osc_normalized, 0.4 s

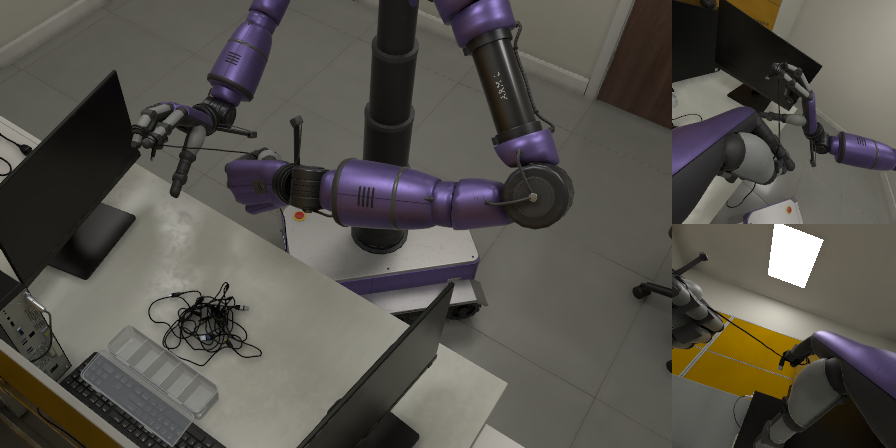R 664 263 1003, 46 87 -16, 23 6 97, 168, tips 26 -18 216, 41 185 217, 12 183 219, -17 70 115, -37 68 105. L 410 275 1011, -24 -83 -50, -95 10 29, 0, tips 13 -86 213, 33 -79 216, 12 -79 110, -18 -75 98, -39 -73 89. Camera 471 1529 2286, -12 -62 -78, -98 17 2

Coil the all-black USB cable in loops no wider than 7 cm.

[0.053, -0.087, -0.076, -0.108, -0.090, -0.011, -1.00, 0.000, 0.000, 0.000, 0.000, 0.000, 0.000, -0.005, 0.010, 0.001, 0.000, 0.000, 0.000, 0.000, 0.000, 0.000, 0.008, -0.001, 0.000, 0.016, -0.006, -0.021, 1.00, 0.000, 0.000, 0.000, 0.000, 0.000, 0.000, 0.000, 0.000, 0.000, 0.000, 0.000, 0.000, 0.000, 0.000, 0.000]
